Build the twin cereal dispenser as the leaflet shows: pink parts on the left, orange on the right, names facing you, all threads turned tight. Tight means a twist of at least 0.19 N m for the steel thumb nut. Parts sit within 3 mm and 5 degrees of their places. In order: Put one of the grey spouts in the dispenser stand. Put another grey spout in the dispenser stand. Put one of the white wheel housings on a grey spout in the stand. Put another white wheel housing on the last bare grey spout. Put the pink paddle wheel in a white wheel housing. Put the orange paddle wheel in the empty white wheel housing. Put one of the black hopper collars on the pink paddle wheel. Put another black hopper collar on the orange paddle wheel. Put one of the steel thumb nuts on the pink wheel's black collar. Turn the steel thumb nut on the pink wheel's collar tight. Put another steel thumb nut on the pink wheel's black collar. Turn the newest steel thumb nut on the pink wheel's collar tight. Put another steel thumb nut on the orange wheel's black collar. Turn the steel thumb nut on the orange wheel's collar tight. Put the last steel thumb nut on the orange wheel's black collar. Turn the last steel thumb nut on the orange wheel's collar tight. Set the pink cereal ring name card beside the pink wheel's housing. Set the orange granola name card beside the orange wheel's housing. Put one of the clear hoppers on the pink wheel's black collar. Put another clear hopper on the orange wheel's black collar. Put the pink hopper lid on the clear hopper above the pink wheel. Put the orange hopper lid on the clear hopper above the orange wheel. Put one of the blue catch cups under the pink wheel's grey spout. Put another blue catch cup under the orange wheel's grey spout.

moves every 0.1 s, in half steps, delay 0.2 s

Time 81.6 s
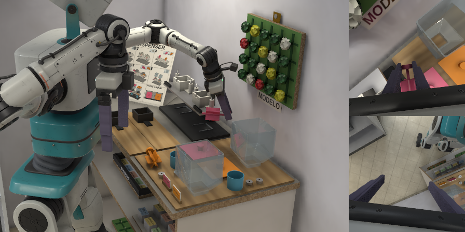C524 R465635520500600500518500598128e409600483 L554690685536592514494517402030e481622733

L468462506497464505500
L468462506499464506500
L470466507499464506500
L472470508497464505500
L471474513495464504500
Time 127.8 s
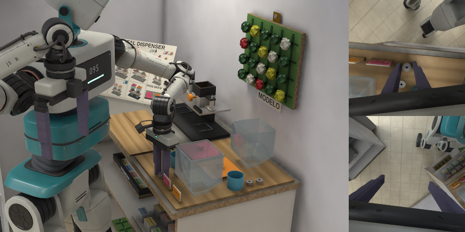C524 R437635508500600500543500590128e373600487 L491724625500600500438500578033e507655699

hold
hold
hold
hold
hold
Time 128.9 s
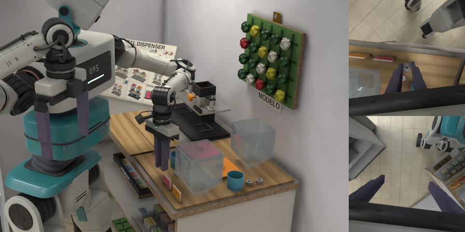C524 R437635508500600500543500590128e373600487 L492713625501600499436501577022e509651698

L500392500502490501500e527428482
L499394502502490501500e524404487
L499394502502490501500e516390496
Re500500500 L502394508501486503500e503404507
L507404530499480502500e486434531
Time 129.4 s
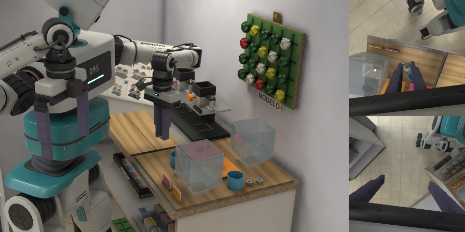C524 R437635508500600500543500590128e373600487 L492683625501600499429501570022e516633695

L514420555500474500500
L520446580502468501500
L525474597502466501500
L526492604502464501500
L525498606502464501500
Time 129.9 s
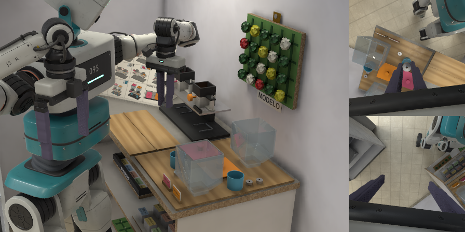C524 R437635508500600500543500590128e373600487 L494660637501600499415501553022e510616707

L527500605503466499500
L527500605503466499500
L527500605503464499500
L527502605503464499500
L527502605503464499500
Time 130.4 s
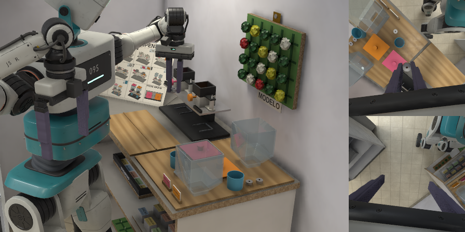C524 R437635508500600500543500590128e373600487 L502658666500600499403500522022e485620734

L527500605501466498500
L527500605501466498500e419484519
L525500606503464499500e426464511
L519500607503464499500e427452505
L515500607503464499500e430446500
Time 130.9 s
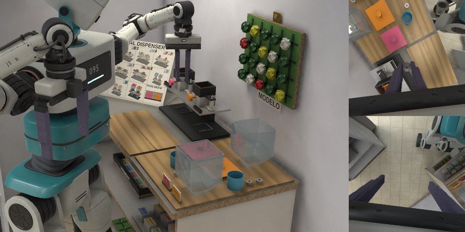C524 R437635508500600500543500590128e373600487 L509659695500600499401500488022e459619744

L508500607503464499500e437438492
L501500610501466498500e446446489
L495500609501466498500
L490500609503464499500
L488502609503464499500
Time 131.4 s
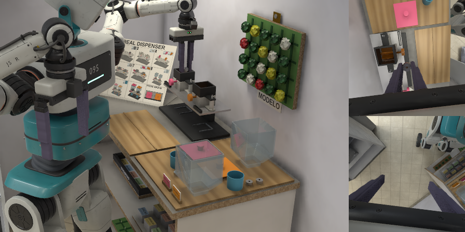C524 R437635508500600500543500590128e373600487 L512658725500600499411499455022e441605743

L486502608503466499500
L486500608502466501500
L487500607502464501500
L487502607503464499500
L487506607503466499500
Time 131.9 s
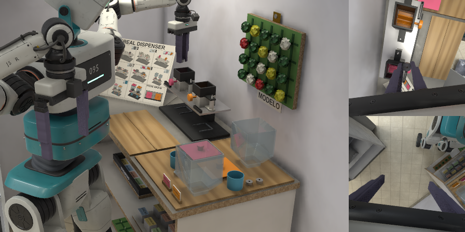C524 R437635508500600500543500590128e373600487 L509658755500600499431500428022e436602742

L486516604502466501500
L490530594503466502500
L495550558504478500500
L499564521503490499500
L501558503
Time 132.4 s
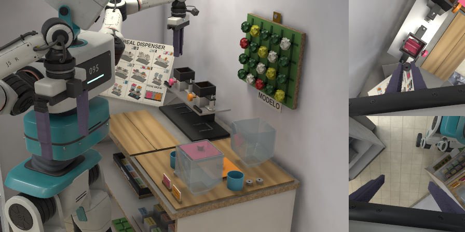C524 R437635508500600500543500590128e373600487 L505662783500600499459499409022e443604743

L501544498
L501524498
L503508499
hold
hold
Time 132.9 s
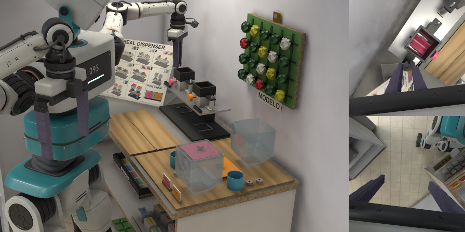C524 R437635508500600500543500590128e373600487 L505675786500600500463501407022e442608744

L500506500499500502500
L501514498
L501518498
L500516500
L500516500
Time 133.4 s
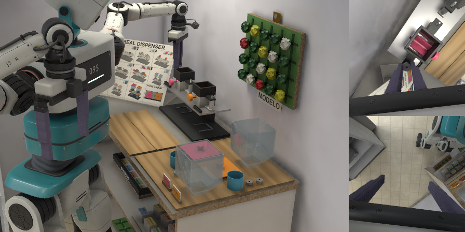C524 R437635508500600500543500590128e373600487 L505676786500600500463500407022e443608744

L498518499
L500512500
hold
hold
L500502500500542500500
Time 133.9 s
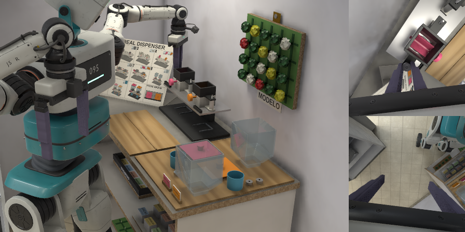C524 R437635508500600500543500590128e373600487 L505681786500600500463500407022e443609744

L500502500500586500500
L500502500500602500500
L500502500499602502500
L500502500499602502500
L501502498500602500500
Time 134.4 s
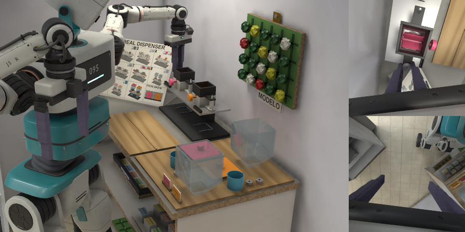C524 R437635508500600500543500590128e373600487 L505681786500600500421500438022e443610744

L501502498500602500500
L500502500499602502500
L500502500499602502500
L500502500500602500500
L501502498500602500500
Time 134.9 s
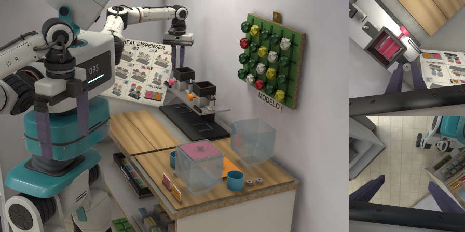C524 R437635508500600500543500590128e373600487 L505681786500600500405500531022e443612744

L501502498499602502500
L501502498499602502500
L500502500500602500500
L500502500500602500500
L500502500500602500500
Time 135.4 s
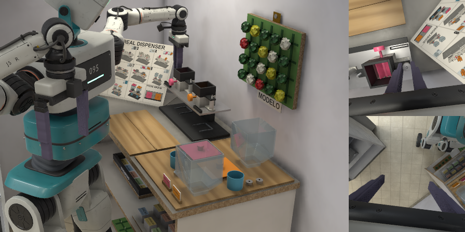C524 R437635508500600500543500590128e373600487 L505681786500600500473500596022e443613745

L501502498500602500500
L501502498500602500500
L500502500499602502500
L500502500499602502500
L500502500500602500500
